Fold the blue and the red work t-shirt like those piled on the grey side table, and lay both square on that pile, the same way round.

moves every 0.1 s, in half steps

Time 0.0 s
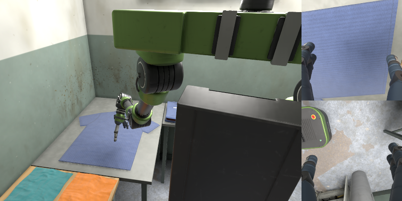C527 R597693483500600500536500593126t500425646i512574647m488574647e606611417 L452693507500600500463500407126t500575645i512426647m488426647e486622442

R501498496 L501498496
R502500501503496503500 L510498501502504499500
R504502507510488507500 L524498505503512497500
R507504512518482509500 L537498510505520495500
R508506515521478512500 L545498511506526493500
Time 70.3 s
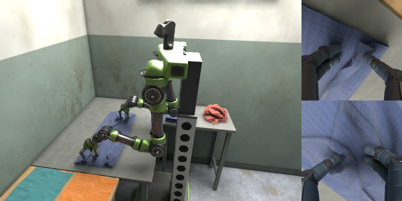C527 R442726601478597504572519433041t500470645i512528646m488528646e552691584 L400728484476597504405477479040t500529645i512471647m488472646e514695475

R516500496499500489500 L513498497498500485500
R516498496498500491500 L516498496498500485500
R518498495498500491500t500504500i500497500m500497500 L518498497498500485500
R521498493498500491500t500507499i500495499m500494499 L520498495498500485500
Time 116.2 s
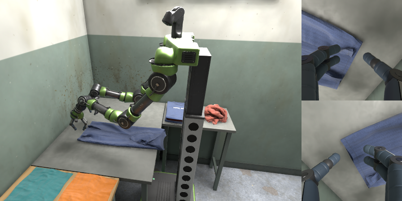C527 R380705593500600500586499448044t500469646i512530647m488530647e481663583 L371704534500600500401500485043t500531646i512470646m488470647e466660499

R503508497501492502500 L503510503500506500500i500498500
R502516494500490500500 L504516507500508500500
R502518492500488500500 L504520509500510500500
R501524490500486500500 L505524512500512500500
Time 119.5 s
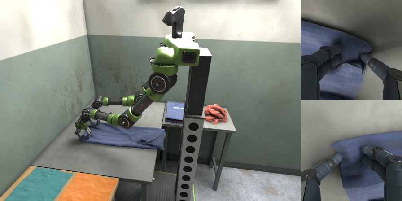C527 R381730589500600500596500472033t500475646i512525647m488525646e484665583 L373730540500600500400500504032t500525646i512475646m488475647e467661500

R513504497t500505500i500495500m500496500 L513504497t500494500i500504501m500505500
R513504497t500505500i500495500m500496500 L513504497t500494500i500504501m500505500
R511504497t500505500i500495500m500496500 L513504499t500494499i500504500m500505500
R511504497t500505500i500496500m500496500 L513504499t500494500i500505500m500504500
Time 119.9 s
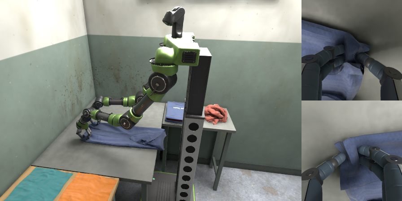C527 R382730588500600500596500472023t500480646i512519646m488520646e485666583 L375730540500600500400500504020t500518646i512481646m488481646e468662499

R511504497t500505500i500496501m500496501 L513504497t500495500i500505500m500504500
R513504497t500506500i500496501m500496501 L513504497t500495500m500504500
R514504496i500495500m500496500 L513504497t500494499i500504500m500504500
R514504496t500506500i500494500m500495500 L513504497t500494499i500504500m500504500
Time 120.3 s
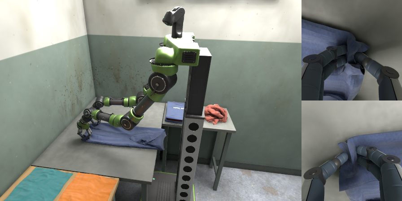C527 R384730588500600500596500472013t500485646i512515647m488515647e487666583 L376730540500600501400500504012t500514646i512485646m488485646e470663499

R511504497t500506500i500495500m500495500 Lt500494499i500504500m500504500
Rt500507499i500495500m500495500 Lt500499499i500504500m500504500
Rt500502499i500494500m500495500 Li500504500m500504500
Ri500494500m500494500 Li500505500m500505500
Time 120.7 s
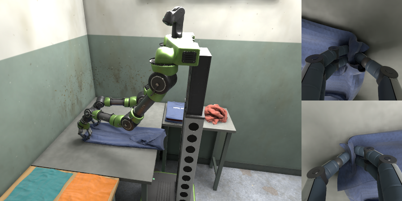C527 R384730587500600500596500472007t500487647i512511647m488511647e488667583 L377730540500600500400500504008t500513646i512488647m488488646e471664499

Ri500493500 Lt500499500i500505500m500505500
Ri500498499m500493499 L502504499t500499500i500505500m500505500
Rm500493499 Lt500499500i500506500m500506500
Rm500493499 Li500506499m500506499
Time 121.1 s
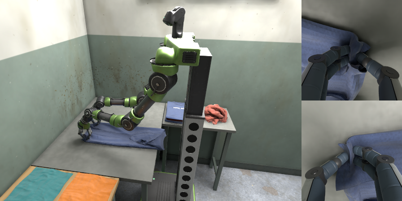C527 R385730587500600500596500472007t500485647i512510647m488508648e488667583 L377730540500600500400500504007t500515646i512490647m488491647e471664499

Rt500508497i500493498m500494498 Li500502499m500507499
Rt500520491i500484494m500486493 Lm500507499
Rt500530483i500476488m500478487 Lt500497499i500503499m500502499
Rt500532480i500475486m500475485 Lt500485493i500512495m500511494
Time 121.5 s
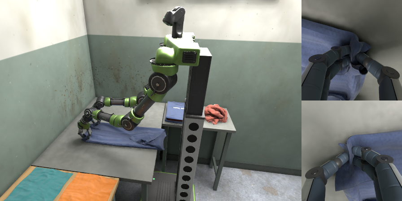C527 R385730587500600500596500472003t500487646i512507647m488506647e488667583 L377730540500600500400500504007t500516646i512491647m488493648e471664499

Lt500474486i500521490m500519489
R504502501t500531481 L502502499t500468481i500525486m500524486
R504494501 L502492499
R504484501 L504482499
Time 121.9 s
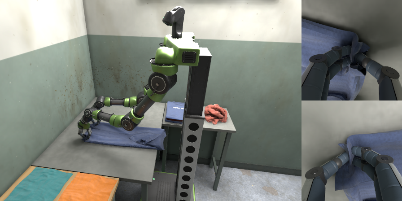C527 R385730587500600500596500472002t500487646i512507646m488506647e488667583 L377730540500600500400500504002t500513645i512492646m488495646e471664499

R506476500 L505474497
R506470500 L507470498
R509466498 L509466498
R509462498 L509464498
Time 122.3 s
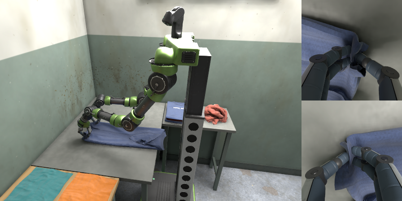C527 R385726587500600500596500472002t500487646i512507646m488506647e489668583 L378725540500600500400500504002t500513645i512493646m488495646e472665498

R511458499 L511460499
R511456499 L511456499
R513452497 L513452497
R515448498 L516448496
